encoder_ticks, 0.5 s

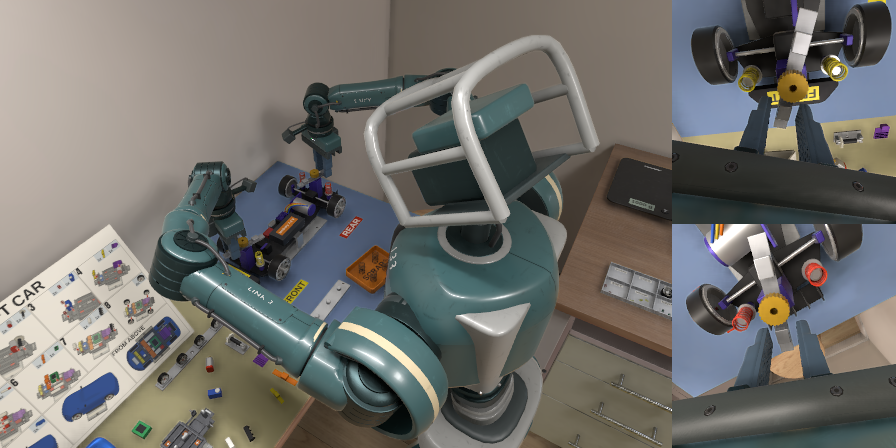R joints 101 43 -108 75 -80 83 -45, 552 -294 123, -1 -1 -100, 97 -26 -1, 26. L joints 106 10 -118 68 115 -74 125, 547 51 122, 0 0 -100, -96 28 0, 26. Torso joints 432. Base. Camera -125 494 938, 45 -55 -70, -80 -60 -4
3196,2534,820,2901,1143,2989,1541,26,3252,2162,710,2823,3352,1208,3466,26,432,0,0,2048

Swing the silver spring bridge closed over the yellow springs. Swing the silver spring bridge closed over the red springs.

3196,2534,821,2902,1143,2990,1539,0,3252,2162,711,2822,3353,1205,3466,0,432,0,0,2048
